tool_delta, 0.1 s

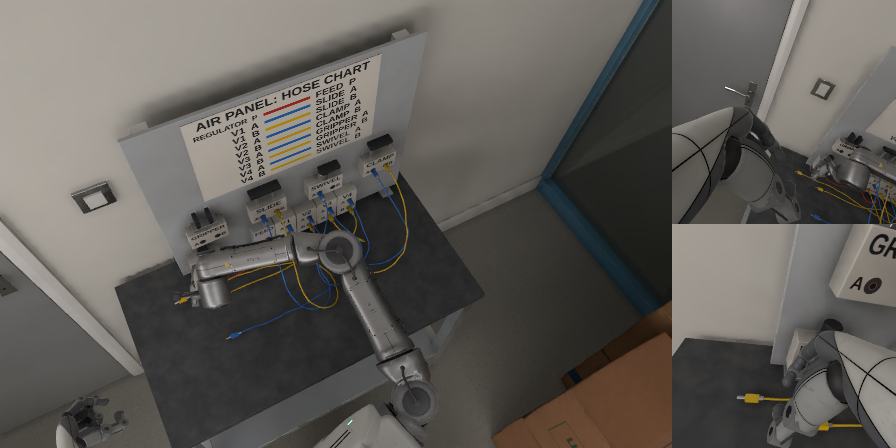R -371 1511 642, -35 93 -12, -13 8 99, 13, tips 16 30 122, 18 72 123, 6 47 80, -11 43 71. L -408 1150 244, 50 59 64, 82 -8 -56, 13, tips 16 -30 122, 18 -72 123, 7 -47 80, -11 -43 71. Base. Camera 1598, 2 87 50, 100 -2 0

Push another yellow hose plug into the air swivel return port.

R506513539497497492501t500500500i499500500m500501500r500500500 L500500500500500500499t500500500m500500500r500499499 B500500500
